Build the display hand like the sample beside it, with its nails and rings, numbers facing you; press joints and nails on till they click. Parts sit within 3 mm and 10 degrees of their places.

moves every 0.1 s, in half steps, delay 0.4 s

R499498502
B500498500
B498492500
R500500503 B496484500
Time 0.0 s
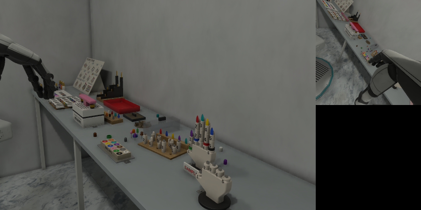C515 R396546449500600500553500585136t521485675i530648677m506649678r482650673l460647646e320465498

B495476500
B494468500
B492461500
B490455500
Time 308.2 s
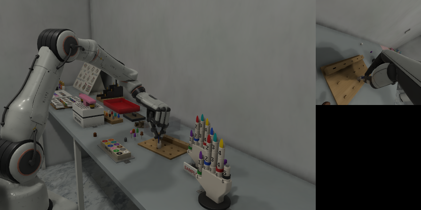C515 R501606532504597476593487466000t521557677i523576678m509564589r486561579l469559572e421509469

hold
R498498499
R497500498
R498502499
R500502497
R500504497
R500506497
hold
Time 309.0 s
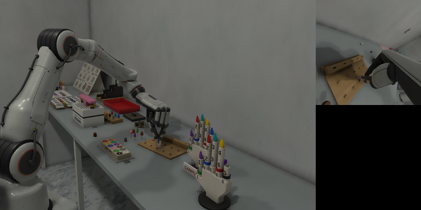C515 R501606532504597476593487466000t521557677i523576678m509564589r486561579l469559572e421509469

R500506497
hold
hold
R498498496
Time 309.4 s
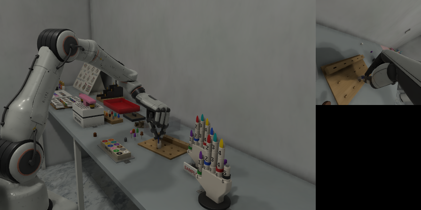C515 R501607532505597476593487466000t521557676i523576678m509564589r486561579l469559572e421509469

R498490496
R500478497t502509497i501492497
R501468498
R500476497
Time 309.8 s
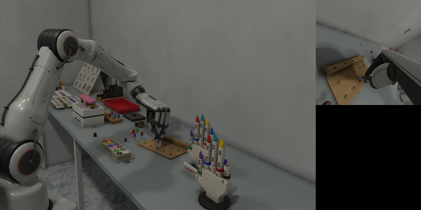C515 R501607532505597476593487466000t521557676i523576678m509564589r486561579l469559572e421510469

R498490499
hold
hold
R500508497500494500500
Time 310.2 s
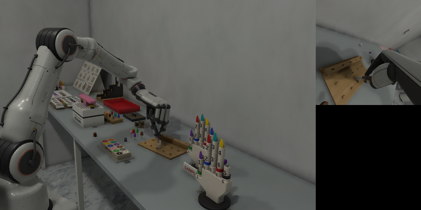C515 R501602532505597476593487466000t522557676i523576678m509564589r486561579l469559572e421509468

R501518498500490500500
R501518498500492500500
R500512497
R500508497
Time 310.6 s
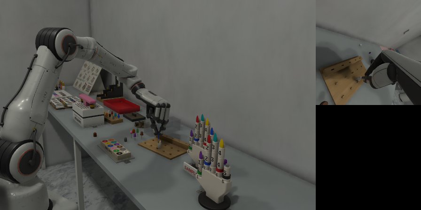C515 R501602532505597476593487466000t522557676i523576678m509564589r486561579l469559572e421509468

R498506499
R498506499
R500504497
R500504497
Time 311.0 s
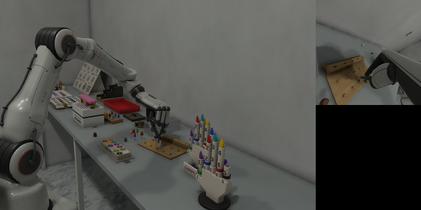C515 R501606532506597476595487471000t522557676i523576678m509564589r486561579l469559572e420508467

R500504497
hold
hold
hold
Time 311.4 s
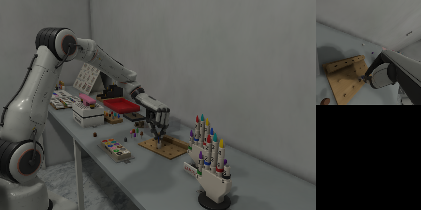C515 R501607532506597476595487471000t522557676i523576678m509564589r486561579l469559572e421509468

R498502499
R498506499
R501510498
R500514497
R500516497
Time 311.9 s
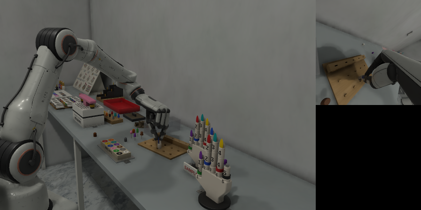C515 R501608532506597476595487471000t522557676i523576678m509564589r486561579l469559572e421509468

R498518496
hold
Rt501507498
R498512496
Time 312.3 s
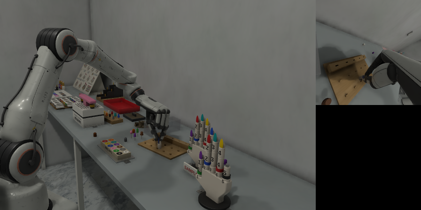C515 R501609532506597476595487471000t521558676i523577678m509564589r486561579l469559572e421509468

R498508496
R499504494
R499500494t501506498i501493498
R500500497t500502499i500498499
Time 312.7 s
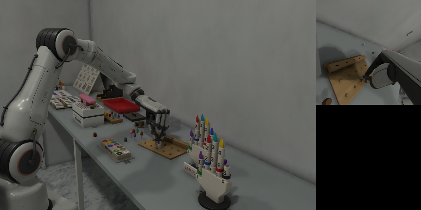C515 R501609532506597476595487471000t521558676i523577678m509564589r486561579l469559572e421509469

Rt500499500i500501500
Rt500499500
Rt500498500i500502500
Rt500498500i499503500
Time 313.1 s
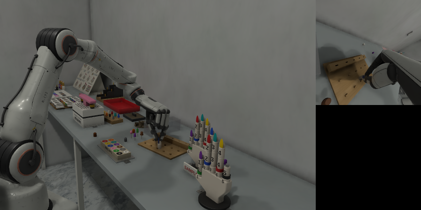C515 R501609532506597476595487471000t521557676i523577678m509564589r486561579l469559572e421509468

Rt500495500i499506500m500499502r500499502l500499502
Ri499507500m500500503
Rt501496500i499506500m500499510r500497508l500499506
Ri499505500m500499506r500498505l502496506
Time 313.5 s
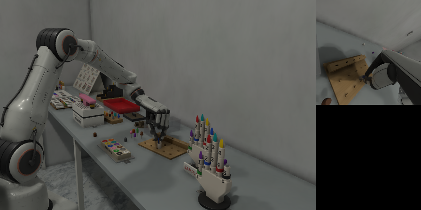C515 R501609532506597476595487471000t520555676i523578678m509564589r486561579l469559572e421509468

R500498497503500500500t501496500i499506500m500497507r500496506l501498508
R503496492513494500500t500494500i499507500m500498506r500497505
R506492489524488501500i499505500l500501504
R507488488529486502500i500501500m499500503r500500503l501500502
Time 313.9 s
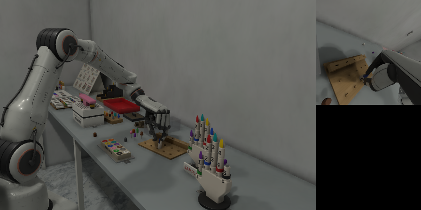C515 R501609532506597476595487471002t521550676i522585678m509562596r486559585l469558576e421509468

R507490491527486501500i500498500m499501502r500501502
R505494494518492499500r500501502l501500501
Ri500498500m499501502r500501502
hold
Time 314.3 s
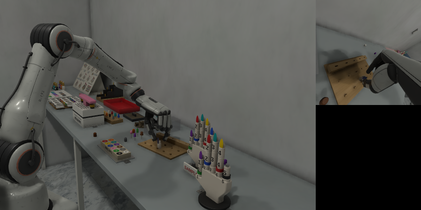C515 R502608531506599488596491475010t521544676i521591678m509560603r486555591l469556583e419506463

Ri501499500
R500500497
R498510496500506500500
R496520495500510500500t500501500i500498500
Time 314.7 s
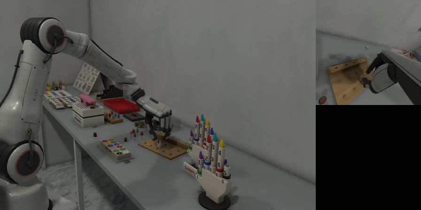C515 R503608531507600499598493479010t521544676i522590678m509561605r486556593l470556584e416502455

R498518496t500503500i500496500m499501500
R500510497
Rt500503500i501496500
Rt500503500i501496500
Ri501496500
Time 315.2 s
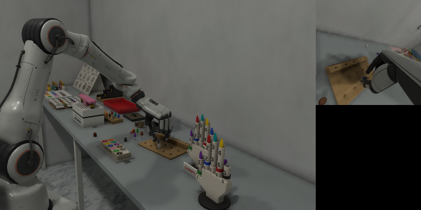C515 R502610531507600498597493475009t521544676i523589678m508561606r486556594l470556585e417503456

Rt500503500i500496500
Rt500503500i500496500
Rt500499500i500500499
Rt501504499i501495498m500500498r500501499l500500499
